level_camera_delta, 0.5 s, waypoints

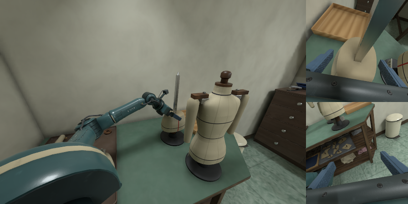R 428 420 -100, -12 42 90, 99 9 9, 110. L 130 325 578, 73 62 30, 38 0 -93, 110. Base. Head 44 23. Camera 1228, 0 39 92, 100 0 0

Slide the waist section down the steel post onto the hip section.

R500500500 L456467484500500501500 B500500500
